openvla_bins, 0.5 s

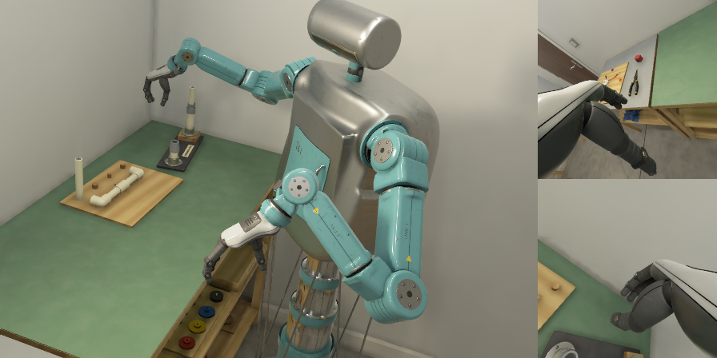R -381 -267 1957, -14 86 49, -90 -31 30, 33, tips 15 23 124, 21 71 125, 4 71 126. L -66 182 1159, -13 87 48, 92 -7 39, 96, tips 15 12 123, 21 -106 124, 4 -106 125. Base. Camera 988, 13 -87 -48

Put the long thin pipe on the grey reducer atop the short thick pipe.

84 173 58 130 114 120 88 128 128 128 128 128 128 128 128 128 128 128 128 128 128 128 255 128 128 128 128 128 128 128 128 128 128 128 128
